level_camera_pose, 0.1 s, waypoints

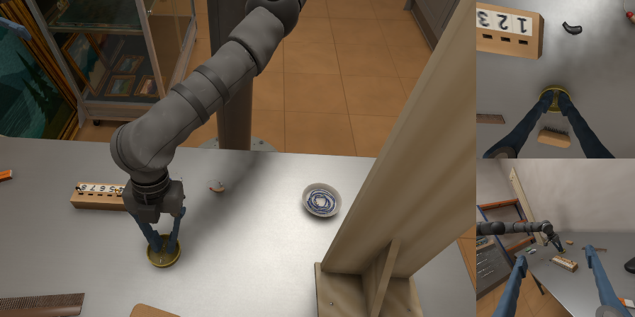R -515 376 596, 72 8 -69, -70 14 -70, 124. L -157 624 274, -2 97 -23, 100 0 -8, 11. Camera 647, -1 78 62, 100 1 0
R371594399572508431430514430124 L461656318498597477600500492011

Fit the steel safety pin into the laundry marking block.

L461659318498597477600500492011
